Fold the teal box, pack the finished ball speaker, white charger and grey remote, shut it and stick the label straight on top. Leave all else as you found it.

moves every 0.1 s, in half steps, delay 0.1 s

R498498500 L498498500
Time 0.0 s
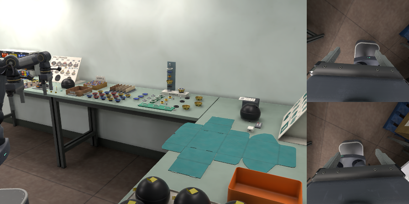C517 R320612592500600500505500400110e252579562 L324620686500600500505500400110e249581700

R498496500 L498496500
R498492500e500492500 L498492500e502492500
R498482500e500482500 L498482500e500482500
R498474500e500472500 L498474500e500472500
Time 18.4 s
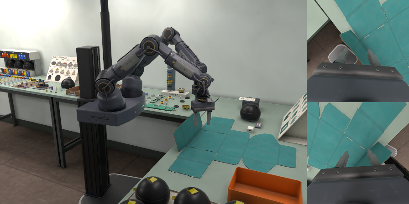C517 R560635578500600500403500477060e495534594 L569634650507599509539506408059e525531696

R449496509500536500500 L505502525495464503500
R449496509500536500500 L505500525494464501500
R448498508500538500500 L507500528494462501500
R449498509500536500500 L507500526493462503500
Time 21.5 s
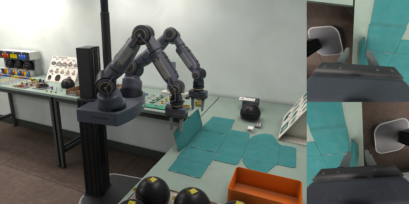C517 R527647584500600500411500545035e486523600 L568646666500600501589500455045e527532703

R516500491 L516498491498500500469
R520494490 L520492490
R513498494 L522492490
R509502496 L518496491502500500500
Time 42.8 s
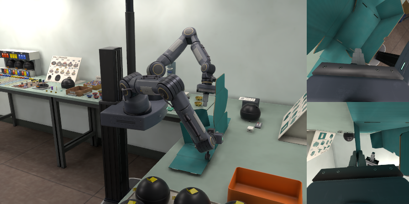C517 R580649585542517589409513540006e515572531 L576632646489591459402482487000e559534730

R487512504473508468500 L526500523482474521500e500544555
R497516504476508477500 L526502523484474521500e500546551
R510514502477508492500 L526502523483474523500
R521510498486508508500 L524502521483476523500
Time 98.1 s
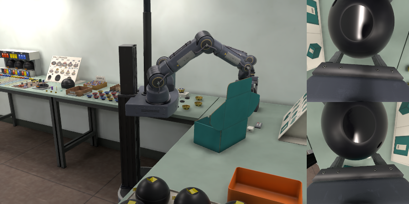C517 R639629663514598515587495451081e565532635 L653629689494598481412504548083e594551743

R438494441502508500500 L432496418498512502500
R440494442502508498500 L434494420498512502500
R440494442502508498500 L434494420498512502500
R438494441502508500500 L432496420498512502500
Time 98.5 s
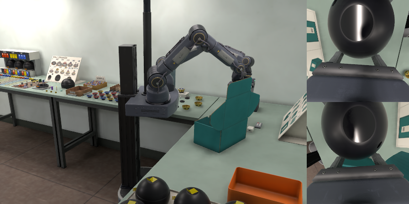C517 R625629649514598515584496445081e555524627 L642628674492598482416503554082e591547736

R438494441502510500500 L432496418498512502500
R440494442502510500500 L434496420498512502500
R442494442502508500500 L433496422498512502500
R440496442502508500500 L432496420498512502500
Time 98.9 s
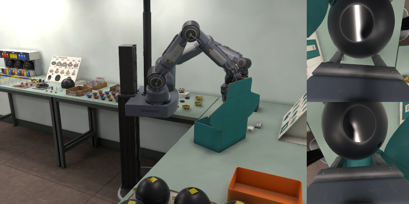C517 R613628636514598514580497440081e545519619 L631628660490598483419502559082e589546727

R440496442502510500500 L432496420498512502500
R440494442502510500500 L430494419498512502500
R442494442504508501500 L432494422498512502500
R442494442504508501500 L432496422498512502500
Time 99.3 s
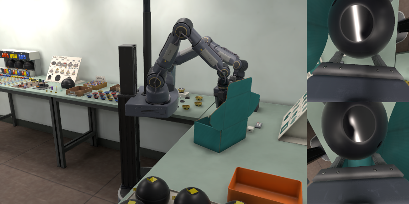C517 R598628620515598514575498434080e534515613 L618628643488598485424501565082e586547716

R440496442502510500500 L430496419498514502500
R443498444502510500500 L433500424498512502500
R453514450502508500500 L440514431498510502500
R467532461502506500500 L452532444498510502500
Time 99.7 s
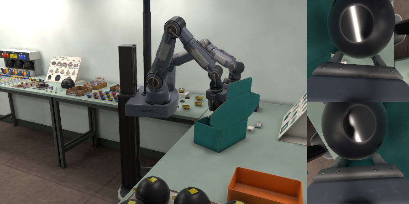C517 R587628608515598513571499430080e524514609 L608629629487598486428500570082e581551704

R486550477 L469550461
R502558492 L484558479
R508562500 L490562486496504501500
R510564500 L492564488
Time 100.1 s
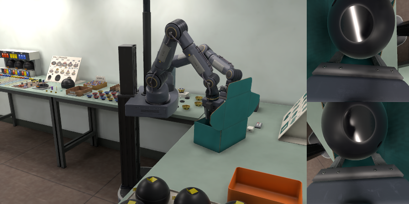C517 R580639599514598513569500427080e527518604 L602639620485598487431499572082e580559696

R510564502 L492564490
R510562502 L492562490
R509558504 L491558492
R509552504 L489554492
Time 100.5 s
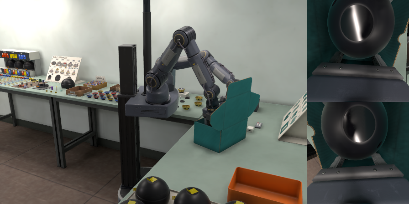C517 R581653598514598513569500427080e537526598 L603653618485598487431499572082e581568693

R507540505 L489540494
R507528507 L489528494
R507520507 L489520496
R507516507 L489518496
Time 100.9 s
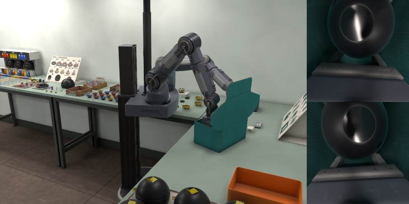C517 R581663597514598513569500427080e542533594 L603663618485598487431499572082e580575691

R507508507
L489500496
hold
hold
R507498505502500498528 L489500496498502502513
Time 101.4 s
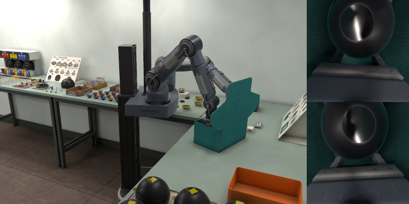C517 R581666597515598513569500427081e543535593 L603666618486598487431500572082e581576691

hold
hold
hold
hold
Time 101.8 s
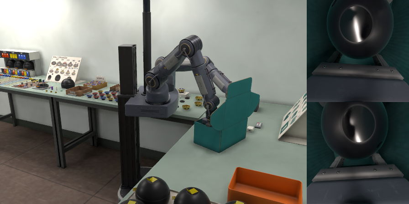C517 R582666597515598514568500427080e543536593 L603666618486598486431500572090e581576691

hold
hold
hold
hold
hold
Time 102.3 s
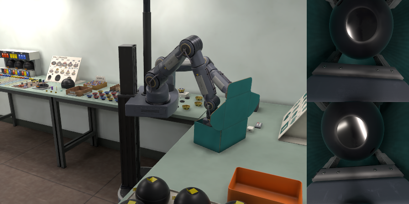C517 R582666598515598514569500427109e543536593 L602666617485598486432500573095e580577691

R498488502
R498474502
R496450501 L501494504497500504460
R494426499e465448532 L506488511495500507460
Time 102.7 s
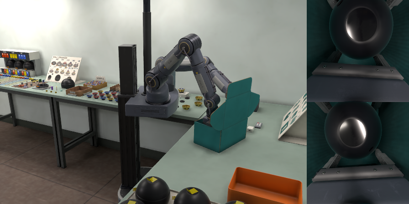C517 R582662598515598514569500427109e542534594 L602666617485598486432500573095e580577691

R494406497 L509482518488500512460
R494400499 L505478515482500519460
R488400500 L497476506479500524468
R478402500 L487478491475500526500
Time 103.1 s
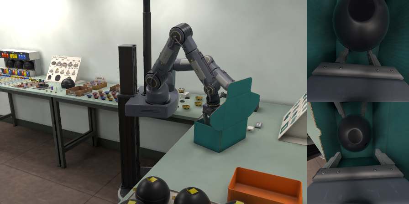C517 R581642597515598514569500427109e532521601 L604662620474594476432500573055e585576697

R463412503 L479482484474498528500
R448426508 L469488480474500528500
R445440510 L468490476474500530500
R459458511 L466490473474500528500
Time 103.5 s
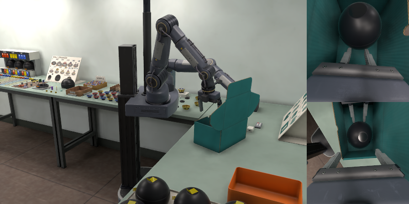C517 R574626597515598514569500427109e515511609 L600659617458582461432500573040e590582704

R477476506 L472490478477500524500
R489490504 L476488485484500517500
L487484495495500505500
L498468508508502491500
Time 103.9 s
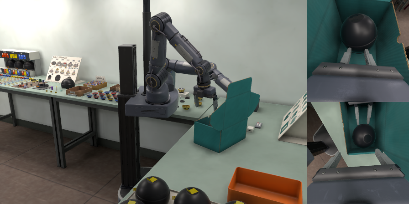C517 R568620598515598514569500427109e507509613 L596656612447567449431500573040e592589706

L510450520520502479500e499434506
R498496502 L523436529525500474500e493418503
L526434534526500472500
L527432532526500472500
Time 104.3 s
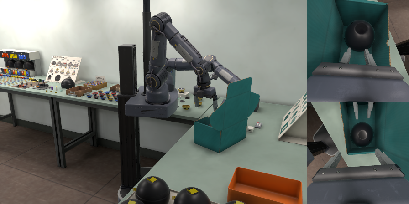C517 R568620598515598514569500427109e507509613 L598647615455579458432500573040e591577707

L525436541523500476500
L525438560518500479500
L523444582511500486500
L520452598
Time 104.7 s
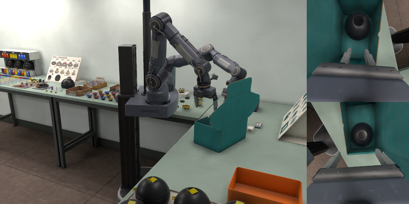C517 R568620598515598514569500427109e507509613 L604632626472592473432500573040e588559709

L517458601
L516460599
L512466586
L508474563
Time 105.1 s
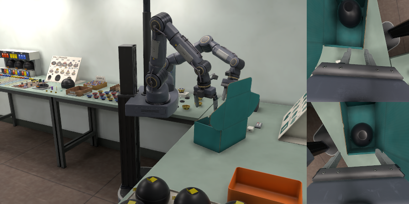C517 R568620598515598514569500427109e507509613 L608623647473593474431501573040e589546727

L505484538
L499494516
hold
hold
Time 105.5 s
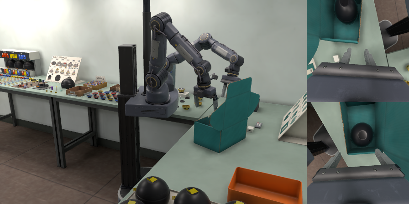C517 R568620598515598514569500427109e507509613 L609621654473593474432500573040e589543735

L500498502
hold
hold
R499498504 L499498504
R499498506
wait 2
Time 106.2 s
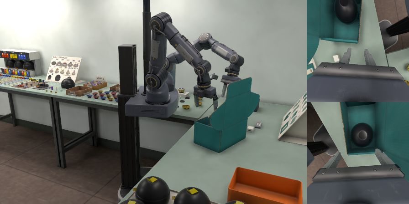C517 R568620599515598514569500427109e507509613 L609620654473593474432500573040e589543735

hold
B500500496
B500500485
B500500468
B501500453
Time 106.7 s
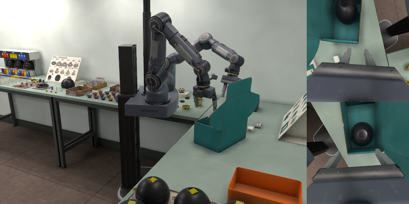C517 R568620598515598514568500427109e505509612 L609620653472593474432500574040e589543733

B501500441
B501500435
B501500431
B501499433
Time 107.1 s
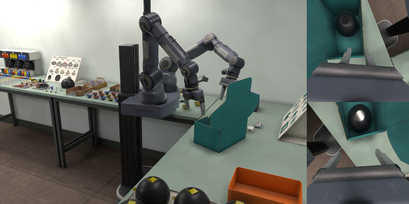C517 R549620587518598511554500416109e491509612 L599621634468593480446500584040e594543717

B500499440
B500500450
B501500464
B501500480
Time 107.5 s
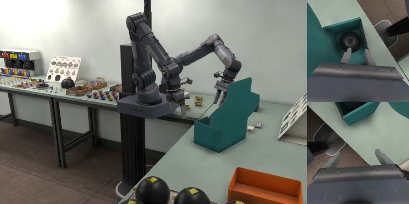C517 R528620578519598508538500407109e476509614 L586620615465593486463500593040e596543698

hold
R500498502
hold
hold
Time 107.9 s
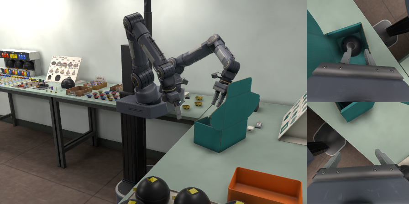C517 R524620577520598507535500406109e473509614 L583621612465593487466500594040e596543694

L509500516500496500529
L525504531500492498500
L543508553502488498500
L556510568503484496500
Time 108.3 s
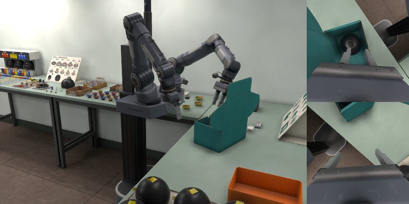C517 R524620577520598507535500406109e473509614 L586621615466593486463500593050e597542697

L567514576503482496500
L569518576503480496500
L576524574505478497500
L577528566503476496500
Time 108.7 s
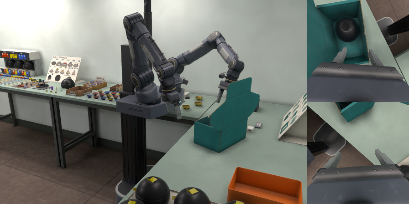C517 R524620577520598507535500406109e473509614 L597624628469594484453499588069e600538710

L582534561503476496500
L584536553503476496500
L587544545503474496500
L587550535503472496500
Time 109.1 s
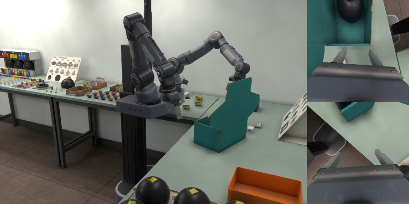C517 R524620577520598507535500406109e473509614 L617632643475595481436498577069e604540719

L585554522503472496500
L585558512501474496500
L581560501501476496500
L574558496501476496500
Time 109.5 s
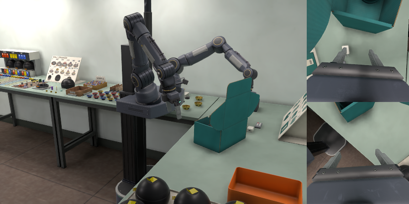C517 R524620577520598507535500406109e473509614 L636643649481596478422499562069e609549719

L554544494501482496500
L534528494498488498500
L517512497
L504504499
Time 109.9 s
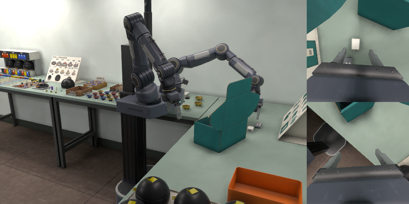C517 R524620577520598507535500406109e473509614 L647653648485596477414500552069e613559715

L500498500500500498500
hold
hold
hold
